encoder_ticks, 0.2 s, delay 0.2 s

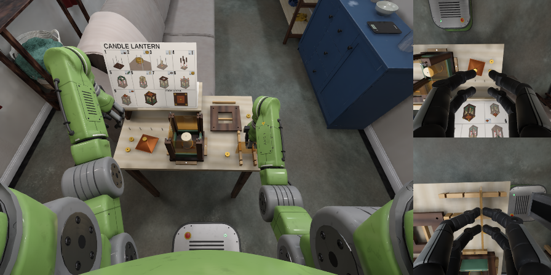R joints 1 -6 44 66 134 129 -46, 499 -206 912, 0 0 -100, -100 2 0, 0, tips 19 -8 146, 18 7 146, -18 7 146, -18 -8 146. L joints 20 -9 90 35 115 154 2, 493 348 1098, 0 0 -100, 5 100 0, 21, tips 18 19 147, 18 -18 146, -18 -19 147, -18 19 147. Torso joints 825. Base. Camera 101 0 1655, 50 0 -87, 0 -100 0
2061,1975,2544,2793,3567,3515,1520,0,19,-8,146,18,7,146,-18,7,146,-18,-8,146,2275,1943,3069,2444,3353,3798,2070,21,18,19,147,18,-18,146,-18,-19,147,-18,19,147,825,0,0,2048

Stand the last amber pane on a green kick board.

2061,1952,2633,2789,3494,3623,1447,0,19,4,140,18,-12,137,-18,-11,137,-18,12,137,2275,1942,3069,2444,3353,3798,2070,21,18,19,146,18,-18,146,-18,-19,147,-18,19,147,825,0,0,2048
